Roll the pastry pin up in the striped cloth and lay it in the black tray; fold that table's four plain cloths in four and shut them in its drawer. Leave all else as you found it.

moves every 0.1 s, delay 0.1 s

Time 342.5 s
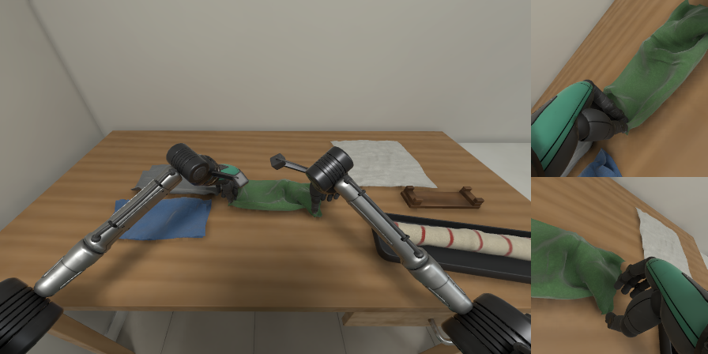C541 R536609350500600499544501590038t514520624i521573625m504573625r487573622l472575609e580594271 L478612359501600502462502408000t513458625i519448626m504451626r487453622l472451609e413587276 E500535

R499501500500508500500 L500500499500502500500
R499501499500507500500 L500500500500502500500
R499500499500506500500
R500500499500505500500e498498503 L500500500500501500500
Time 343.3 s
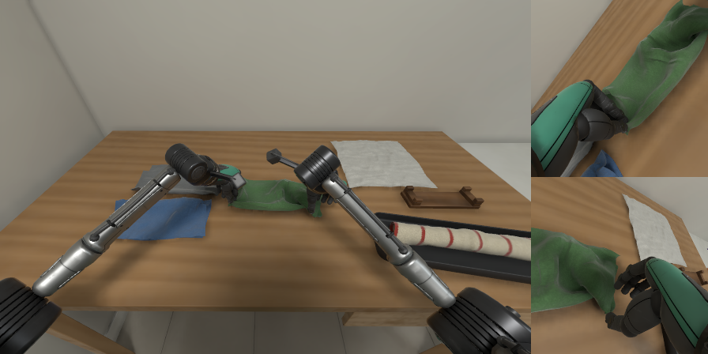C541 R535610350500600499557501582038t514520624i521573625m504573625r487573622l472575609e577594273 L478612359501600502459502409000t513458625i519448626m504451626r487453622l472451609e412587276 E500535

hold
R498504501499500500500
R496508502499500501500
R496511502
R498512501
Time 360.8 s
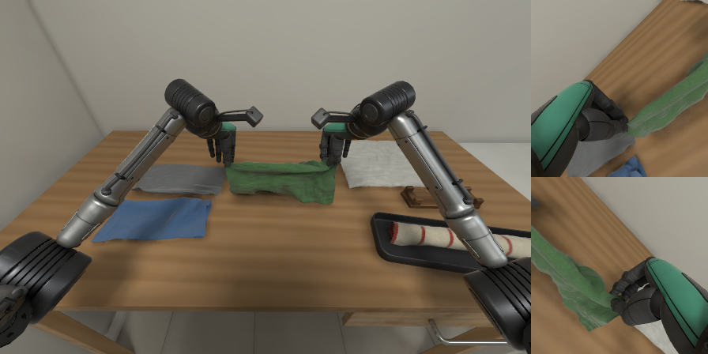C541 R542586363500600504484496599000t516543622i523554625m504552624r487549622l472551609e589583277 L478585366500600504486504401000t513457625i519447626m504451626r487453622l472451609e420579287 E500535

R499512489505500500500e511508484 L500512487504499500500
R499512487504500500500 L500512486504500500500
R499512485504500500500 L500512485504500499500
R500512485504500499500 L500513484504500499500
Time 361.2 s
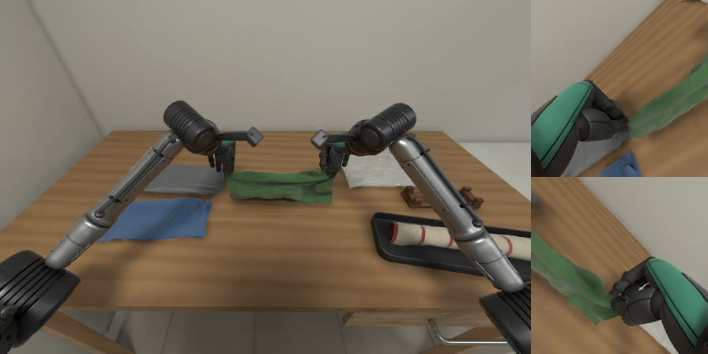C541 R542591358500599510484490598000t516543622i523554625m504552624r487549622l472551609e593587270 L478590361500599510486510401000t513458625i519447626m504451626r487453622l472451609e415584281 E500535

R500512484504500499500 L499512484504500500500
R500512485504500500500 L499512484504500500500
R499512484504500500500 L500512485504500500500e488505486
R500512484503500500500 L500512485504500500500
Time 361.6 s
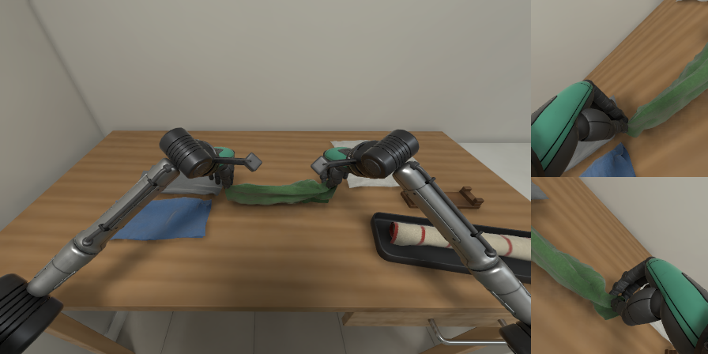C541 R542596352501599516484484597000t516543622i523554625m504552624r487549622l472551609e597590262 L478596354501599516487516402000t513458625i519447626m504452626r487453622l472451609e411587275 E500535

R500511485503499500500 L499511484503500500500
R500511485503500500500 L499511484503500500500
R499512485504500500500 L500511485503500500500
R499512484504500500500 L500512485503500500500
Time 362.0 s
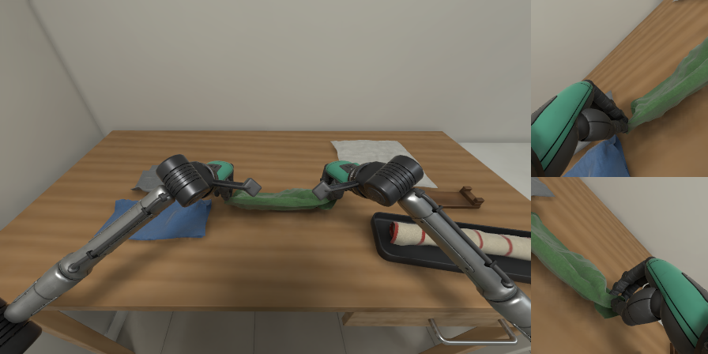C541 R541601346501598521484479596000t516543622i523554625m504552624r487549622l472551609e600592254 L477600348501598522487521403000t513458625i519448626m504452626r487453622l472451609e407589268 E500535

R499511484503500500500 L499512484504500500500
R500511484503500500500 L499512484504500500500
R500511484503500500500 L499511484503500500500
R500511484503500500500 L500511484503500500500
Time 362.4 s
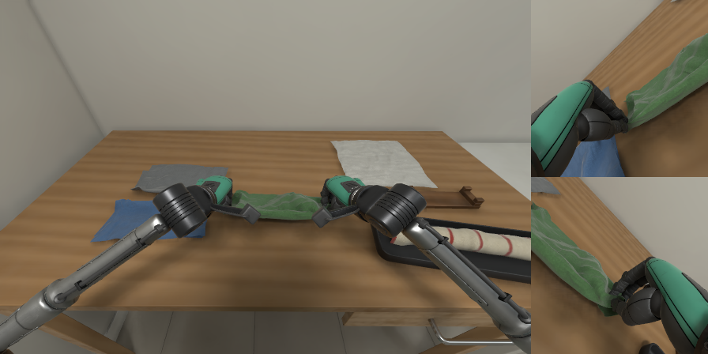C541 R541606339501596527484474595000t516543622i523554625m504552624r487549622l472551609e603593245 L477605342501596527487527405000t513458625i519448626m504452626r487453622l472451609e403591261 E500535

R499511484503500500500 L500510484503500500500
R499511484503500500500 L500510484503500500500
R499510485503500499500 L499510484502500500500
R500508486 L499509485502500500500
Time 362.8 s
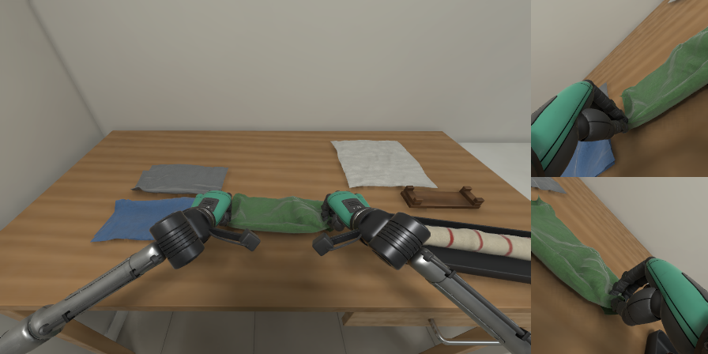C541 R541610333501595531484470594000t516543622i523554625m504552624r487549622l472551609e605593236 L477610335501595531487531406000t513458625i519448626m504452626r487453622l472451609e400592255 E500535

R500507488502499500500 L500507488502500500500
R500506490 L500505490502500500500
R500505492501500500500 L500504493
R500503495 L500504495
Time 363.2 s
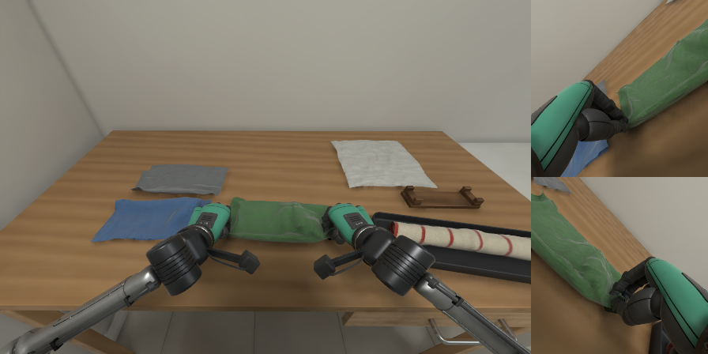C541 R541613328501594533483467593000t516543622i523554625m504552624r487549622l472551609e606592231 L477612330501594534487533407000t513458625i519448626m504452626r487453622l472451609e398592251 E500535

L500502498501500500500
R500501499 L500500499
hold
hold
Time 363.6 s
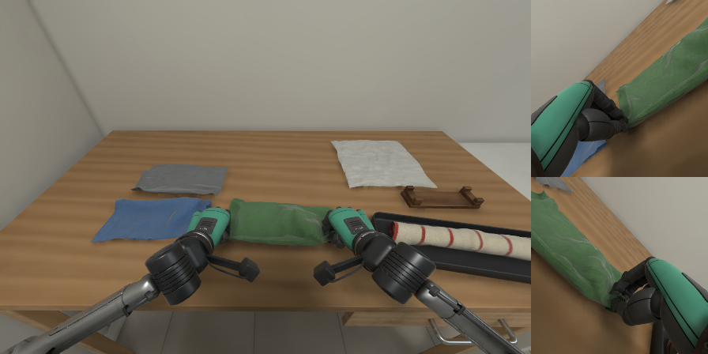C541 R541614327501594533483467593000t516543622i523554625m504552624r487549622l472551609e606592230 L477613329501594534487534407000t513458625i519448626m504452626r487453622l472451609e398592250 E500535

Rt502519492i496486495 L499500500t504472489
Rt501511496i497492497m500500499r500504500l499504501 L499501500499500500500t503482493i502511496m500502497r500495500l499495500
R499501500t500495500i498504499m500509500r500512501l499510501 L500502500t502501498i502496500m500489500r499485501l499488501
R499502500499500500500t500484502i500512500m500515501r500516501l500517500 L500502500498500500500t501514499i501487500m500485500r500483500l499482501
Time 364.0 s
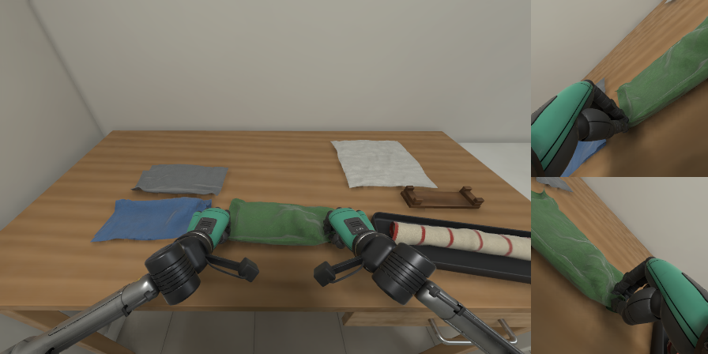C541 R541614327501594533483467593000t515543622i521556626m504555624r487553622l471555610e606592231 L477614329501594534487533407000t514458625i521447626m504449625r487447622l472446610e398592250 E500535

Rt500481502i500513499m500514501r501511500l501514500 L500502499498500500500t501517499i499487499m501486500r501489499l501484500
R500501499499500500500i500510500r500509499l501508499 Li500488499m500490500r501492499l501491499
R500502499499501501500t500495500i500503500r500505499l501504499 L500502499499500500500t500506500i500495500r500496500
Rt500499500 Li500499500m500498500
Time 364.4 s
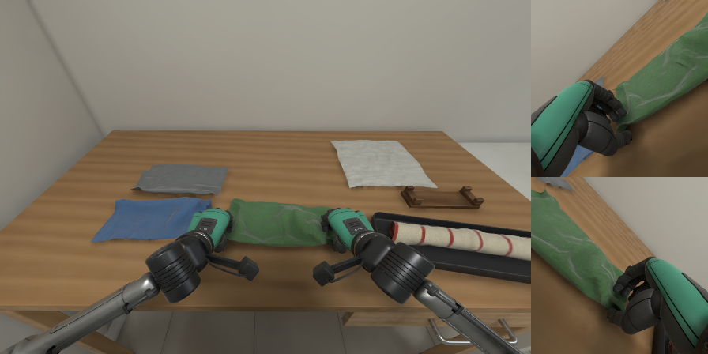C541 R540615327501595532484468594028t515525624i521568625m504568625r487567622l472569609e606592231 L476614329501595531487531406026t515474624i521433625m504434626r488433621l472431609e398592250 E500535

R500500500499500500500 L500501500499500500500
Lt500499500
hold
Rm500499500
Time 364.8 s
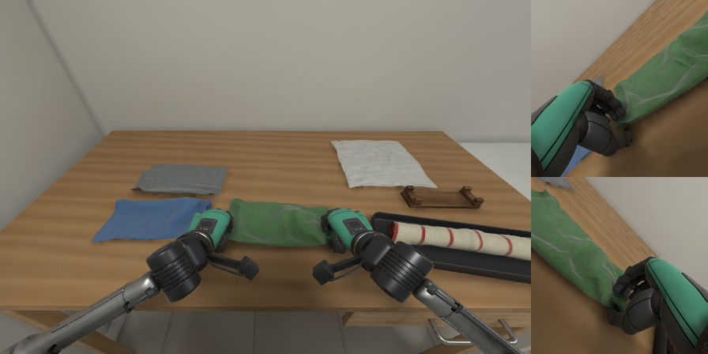C541 R540615327501595531484469594028t515525624i521568625m504568625r487568621l473570609e606592231 L476615329501595531487530406025t515473624i521433625m504433626r487433622l472431609e398592250 E500535

hold
R500500499499500500500 L500499499499500500500
R501500498 L500499498
R501500497498500500500 L500499497498500500500
R501500495496500500500 L499500495496499500500
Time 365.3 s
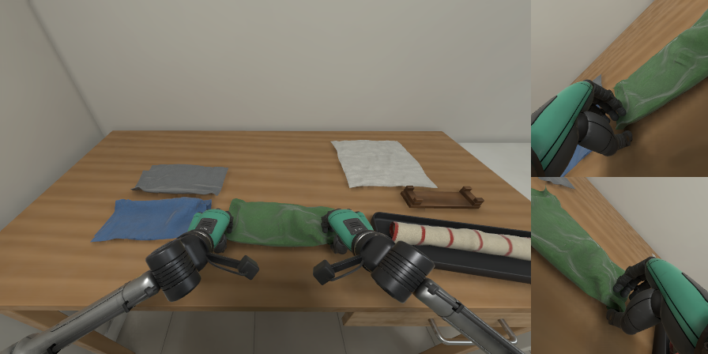C541 R541615326501596530484471594028t515525624i521568625m504568625r487568621l473570609e606592231 L476615328501596529487529405025t515473624i521433625m504433626r487433622l472431609e398592250 E500535

R501499494495500500500 L499499494495500500500
R501498494494500500500 L499498494495500500500
R501497494494500500500 L498497494494500501500
R502496494493500500500 L497495493493500501500e498496506
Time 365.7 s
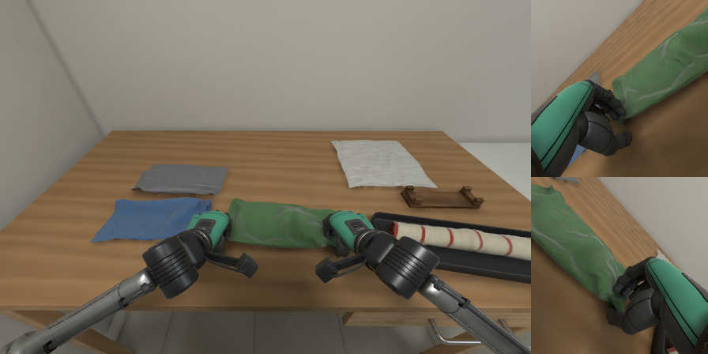C541 R541615323501598522484479596028t515525624i521568625m504567625r487568621l473570609e607591233 L476614325500598522487521403025t515473624i521433625m504433626r487433622l472431609e399592251 E500535

R504493494493500500500 L496492494493500500500e497495507
R504490495494500500500 L496490496494500500500e498495507
R504488498495500500500 L496488498495500500500
R504485500495501500500 L495485500496499500500
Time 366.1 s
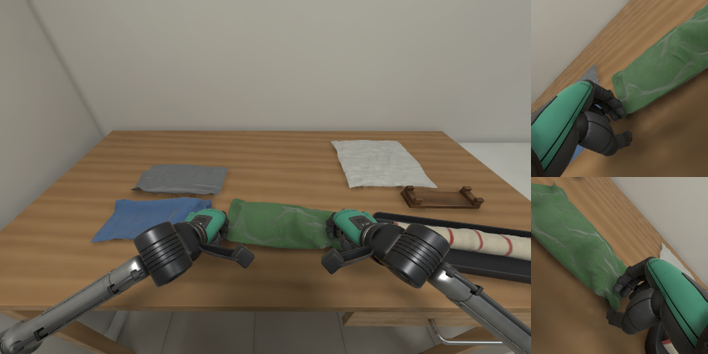C541 R543611321500599513484487598028t515525624i521568625m504567625r487568621l473570609e608590236 L474611323500599513487513402025t515473624i521433625m504433626r487433622l472431609e398590254 E500535

R504484502497502500500 L496484503497499500500
R504483504499503500500 L497484505498499500500
R504484506499504500500 L497484506499499500500
R503483507499504501500e497499515 L497483506499498500500
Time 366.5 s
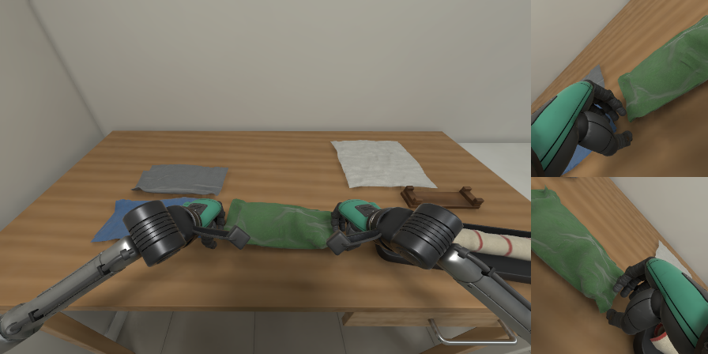C541 R544604323501599510488490599028t515525624i521568625m504567625r487568621l473570609e607590241 L473604325500600510488510401025t515473624i521433625m504433626r487433622l472431609e399589258 E500535

R502483507500504501500 L498483507
R502483507500504500500 L498483507500499500500
R502485506499504500500 L498484507500499500500
R502486506499503500500 L499485506500499500500
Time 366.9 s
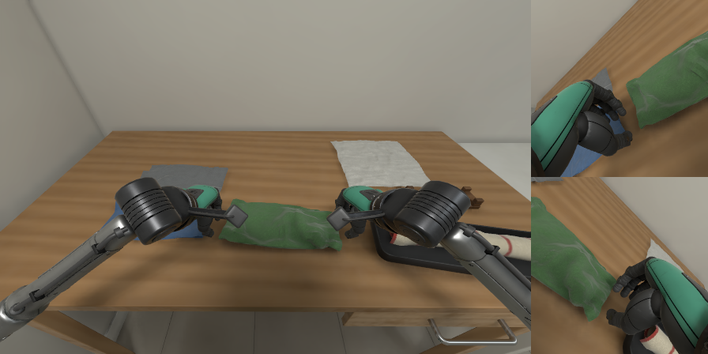C541 R545598325501600509494491599028t515525624i521568625m504567625r487568621l473570609e605590247 L472597328500600509490509401025t515473624i521433625m504433626r487433622l472431609e401588263 E500535

R502488505500503500500 L499488505499499500500
R502489504 L499490504500499500500
R501492503500502500500 L499492503500499500500
R501494502 L499494502
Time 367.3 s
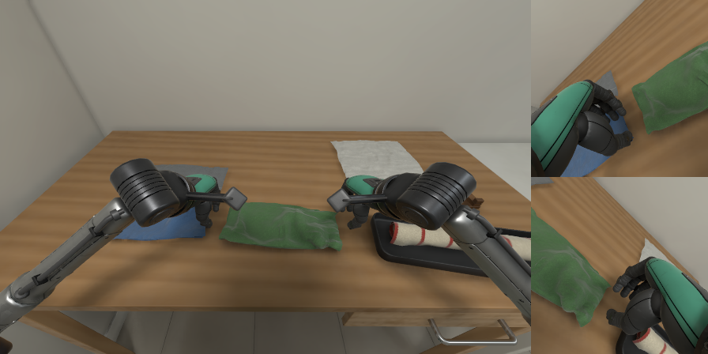C541 R546593327501600509497491600028t515525624i521568625m504567625r487568621l473570609e604590251 L471593330500600509492509401025t515473624i521433625m504433626r487433622l472431609e402587266 E500535

hold
hold
R500500500 L500500500
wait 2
B501495500
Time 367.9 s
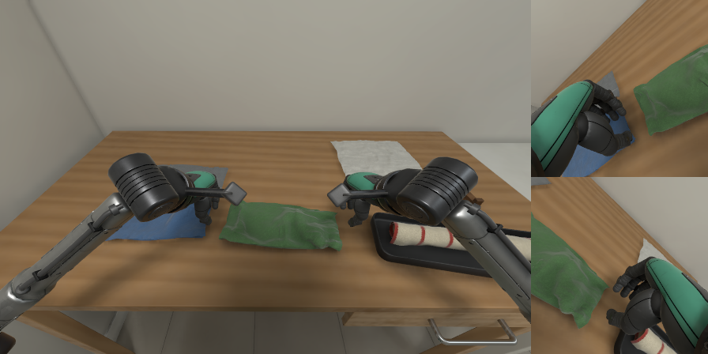C541 R546593328501600509497491600028t515525624i521568625m504567625r487568621l473570609e604589252 L471592330500600509492509401025t515473624i521433625m504433626r487433622l472431609e403587266 E500535

B503486500
B505474500
B506464501
B508455501
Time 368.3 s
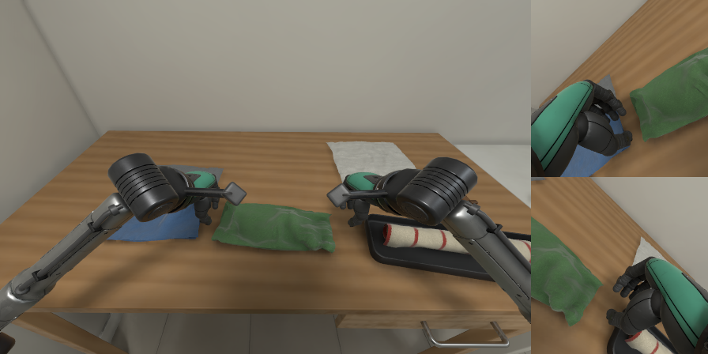C541 R547592328501600509497491600028t515525624i521568625m504567625r487568621l473570609e605589252 L471592330501600509492509401025t515473624i521433625m504433626r487433622l472431609e404587266 E500535

R503500500500500501500 B510448501
B511442501
B511438501
B512435501
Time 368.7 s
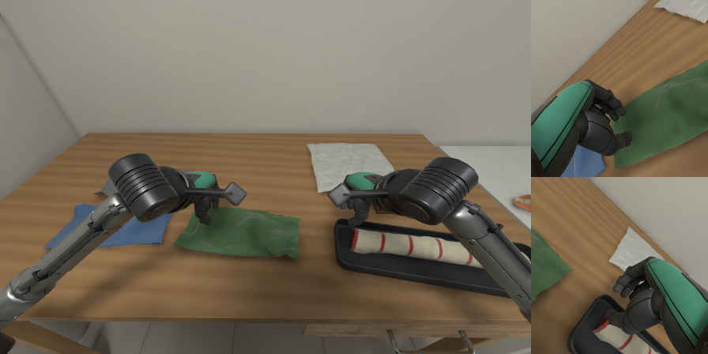C541 R546593328501600509497491600028t515525624i521568625m504567625r487568621l473570609e604589251 L471592330500600509492509401025t515473624i521433625m504433626r487433622l472431609e403587266 E500535

B512434501
B512434501
B511437500
B511441500
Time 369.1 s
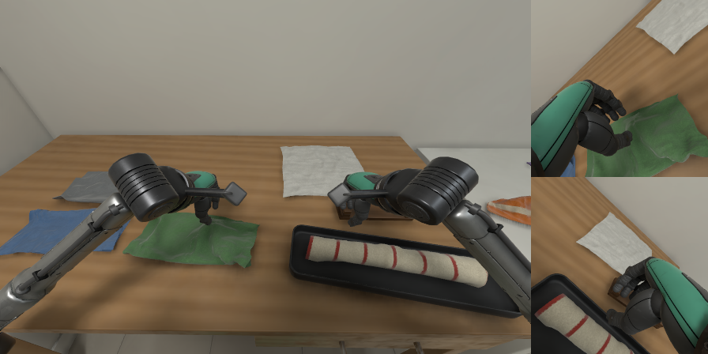C541 R546593328500600509498491600028t515525624i521568625m504567625r487568621l473570609e603590251 L471592330500600509492509401025t515473624i521433625m504433626r487433622l472431609e402587266 E500535

B510447501
B509454501
B507463501
B505473500
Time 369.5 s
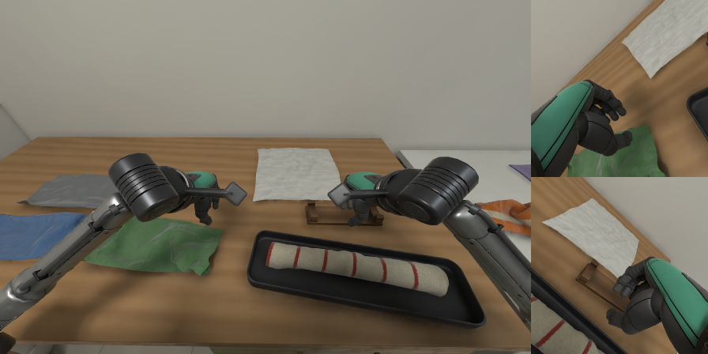C541 R546593327500600509498491600028t515525624i521568625m504567625r487568621l473570609e603589251 L471592330500600509492509401025t515473624i521433625m504433626r487433622l472431609e402587266 E500535

B503484500
hold
hold
hold
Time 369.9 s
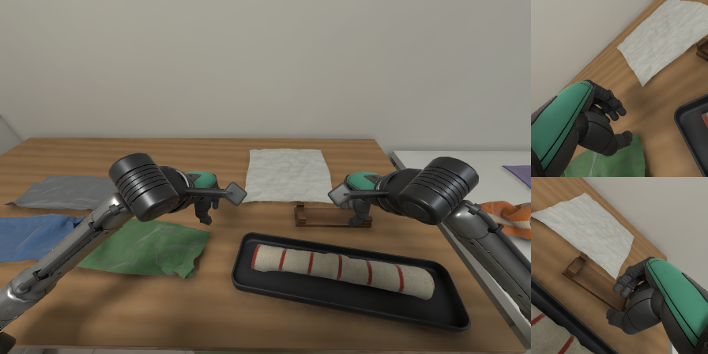C541 R546593328500600509498491600028t515525624i521568625m504567625r487568621l473570609e603590251 L471592330500600509492509401025t515473624i521433625m504433626r487433622l472431609e402587266 E500535

hold
hold
hold
hold
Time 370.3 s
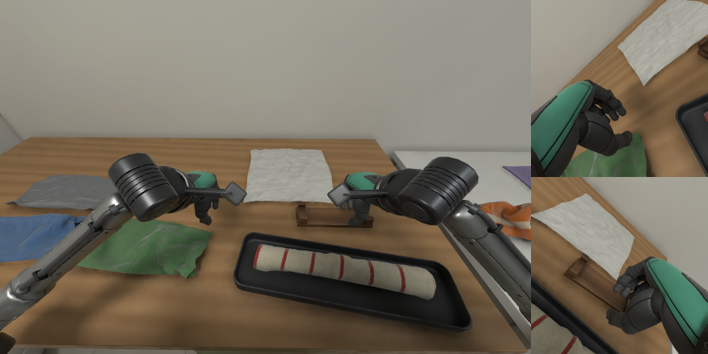C541 R546593328500600509498491600028t515525624i521568625m504567625r487568621l473570609e603590251 L471592330500600509492509401025t515473624i521433625m504433626r487433622l472431609e402587266 E500535

hold
hold
R500500500
Rt500499500i500501500m500502500r500501500l500501500
R501500503t500494500i500507500m500507500r500507500l500507500 L501500503t500506500i500494500m500494500r500494500l500494500
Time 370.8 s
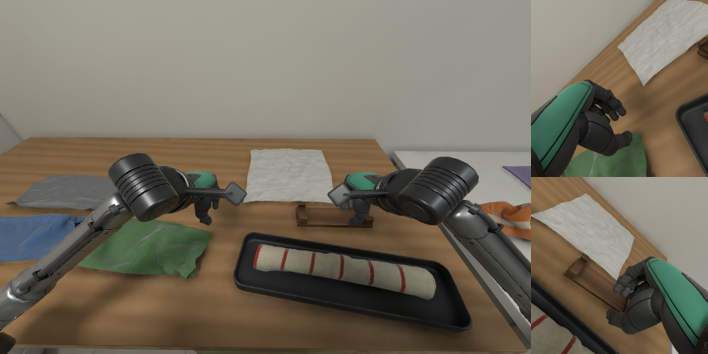C541 R546593328501600509498491600028t515525624i521568625m504568625r487568621l473570609e604590251 L471592330500600509492509401025t515473624i521433625m504433626r487433622l472431609e403587266 E500535

R501500507t500489500i500511500m500511500r500511500l500510500 L502500507t500512500i500489500m500489500r500488500l500488500
R501501513m500509500 L504501514t500512500i500489500m500489500r500489500
R501502519499501500500r500505500l500505500 L506502519t500507500r500493500l500493500
R502502526 L508502525499499500500
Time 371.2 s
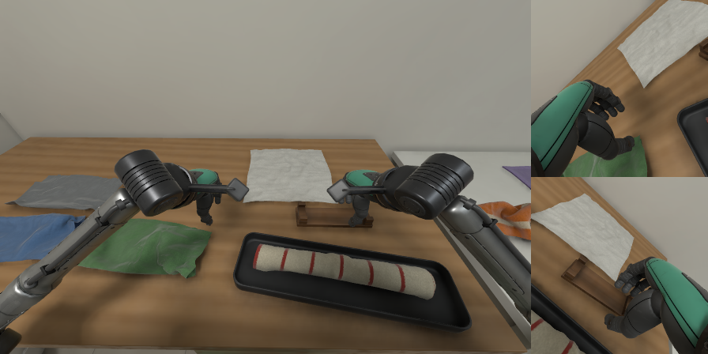C541 R547593332501600509498491600048t515515624i521578625m504578625r487579621l473580609e602590255 L472592334500600509492509401047t515484624i521422626m504422626r487422622l472420609e406587269 E500535

R503502532499501500500 L509503531
R503503536 L511503536499499500500
R503503539499501500500 L511504539
R504503541499501500500 L512503541500499500500
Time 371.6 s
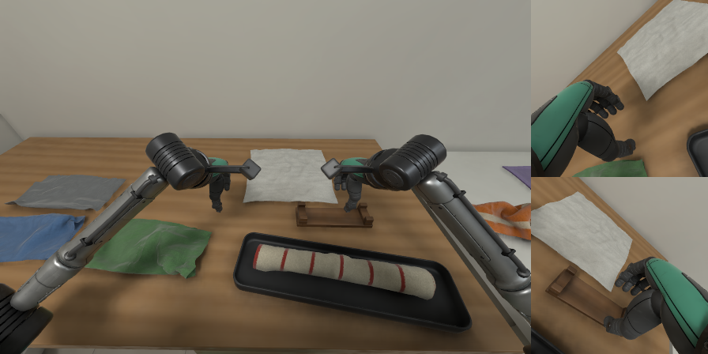C541 R548594345501600507499493600050t515514624i521579625m504579625r487579622l473582609e597589263 L477594347500600506493506400049t515485624i521421625m504421626r487420622l472418610e414586277 E500535

R504503542499501501500 L512504542500499500500
R504503541499501501500 L512504542500499499500
R503503541499501500500 L512504541499499500500
R503504541499501500500 L512504541
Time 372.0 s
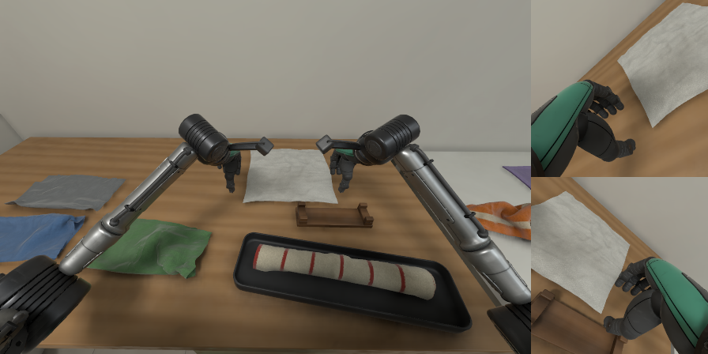C541 R550596362500600504500496600050t515514624i521579625m504579625r487579622l473582609e591586274 L482596365500600505495505400049t515485624i521421625m504421626r487420622l472418610e424583286 E500535

R504505541 L512505541500499500500
R504508540500501500500 L511508540
R504512538499501500500 L510511538500499500500
R503516535499501500500 L509515535500499500500
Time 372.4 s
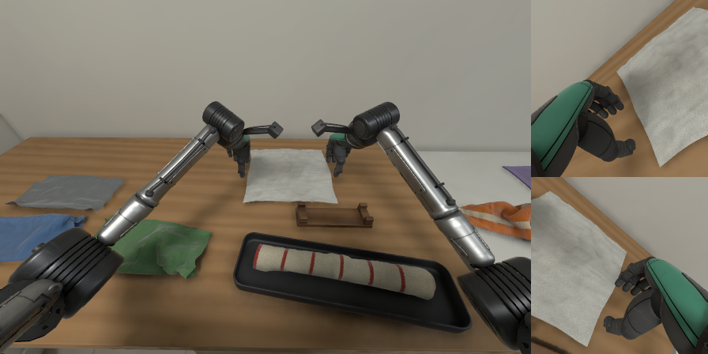C541 R551599379500600501501499600050t515514624i521579625m504579625r487579622l473582609e583580283 L487599381500600503495503400049t515485624i521421625m504421626r487420622l472418610e436577293 E500535

R503519531499501500500 L508518531500499499500
R502520525 L506519525
R502518520 L504517520501499500500
R501514515500500500500 L503514515
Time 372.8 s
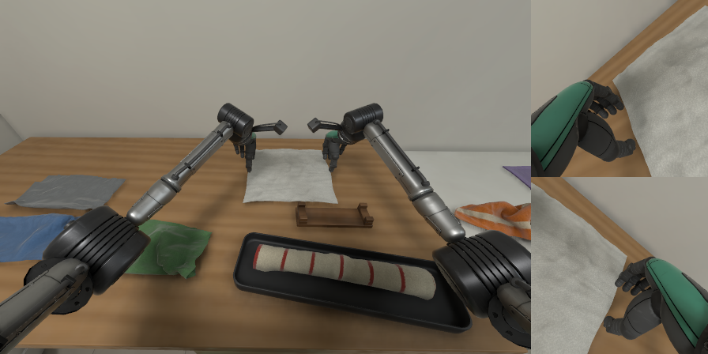C541 R552607391500600499502501600050t515514624i521579625m504579625r487580622l473582609e577576289 L490606393500600501496501400049t515485624i521421625m504421626r487420622l472418610e445571297 E500535

R501510511 L503509512500499500500
R501507507 L502506507
hold
hold
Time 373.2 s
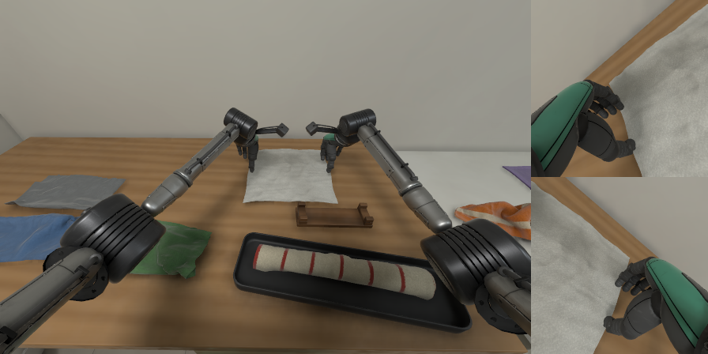C541 R553611396500600499502501600050t515514624i521579625m504579625r487580622l473582609e574575291 L492610397500600501497501400049t515485624i521421625m504421626r487420622l472418610e449568298 E500535

R500499499500501500500
hold
hold
R500504500 L500504500
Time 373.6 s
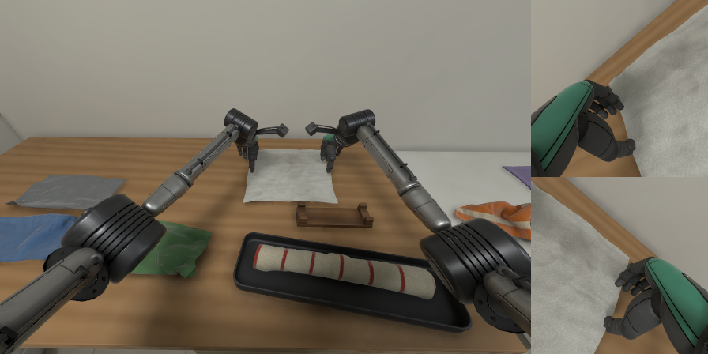C541 R553611396500600499503501600050t515514624i521579625m504579625r487580622l473582609e574575291 L492610398500600501498501400049t515485624i521421625m504421626r487420622l472418610e449569298 E500535

R500509500 L500509500
R500513500 L501514499
R500514500 L502514499501500500500
R499511500 L501510500
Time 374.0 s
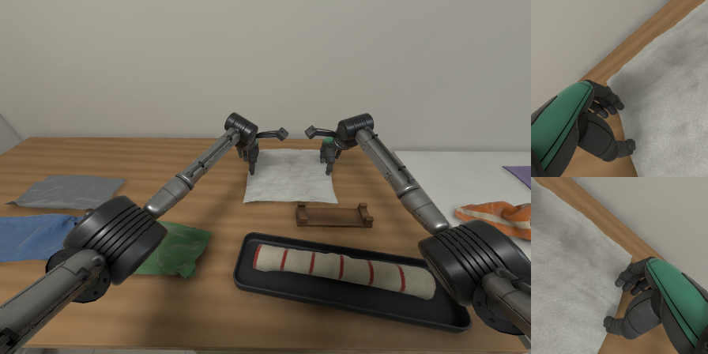C541 R553615396500600499503501600050t515514624i521579625m504579625r487579622l473582609e573576290 L492614397500600501498501400049t515485624i521421625m504421626r487420622l472418610e450570297 E500535

L500505500
hold
hold
hold
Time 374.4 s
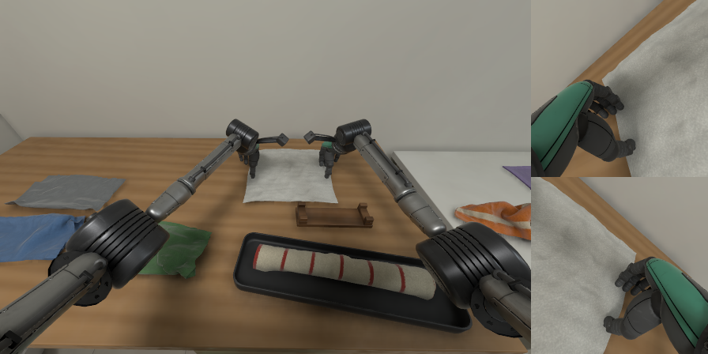C541 R553617396500600499503501600050t515514624i521579625m504579625r487580622l473582609e573576290 L492616398500600502498502400049t515485624i521421625m504421626r487420622l472418610e450571297 E500535

R500501500 L500500500
R500502500 L500502500
R500503500 L500503500
R500503500 L500503499
R500503499 L500503499
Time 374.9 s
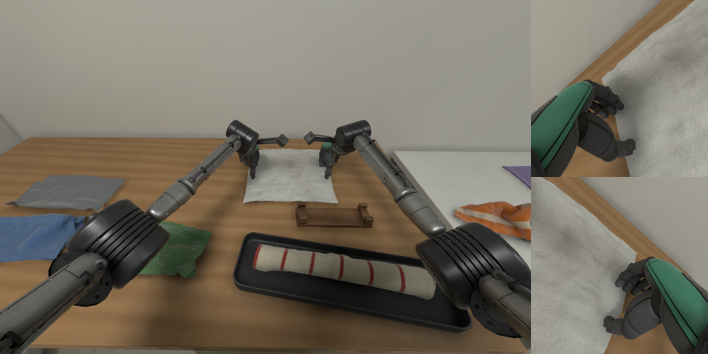C541 R553618396500600499503501600050t515514624i521579625m504579625r487580622l473582609e573576290 L492618398500600502498502400049t515485624i521421625m504421626r487420622l472418610e450571297 E500535

R500503499 L500504500
L500505500
R500503500 Lt500501500
R500504500
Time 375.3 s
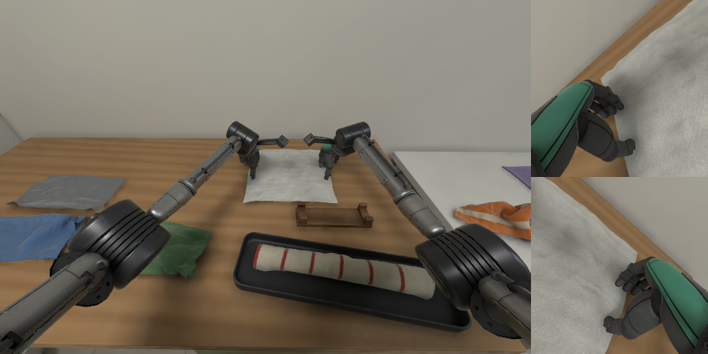C541 R553618396500600499503501600050t515514624i521579625m504579625r487579622l473582609e573577290 L492618398500600502497502400049t515485624i521421625m504421626r487420622l472418610e451571298 E500535

hold
R500505500m500501501 Lt501501500
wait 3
R500505500499500500500 Lt501502501
L500505500499500500500
R500504499500500500500i500501500
Rt501501501
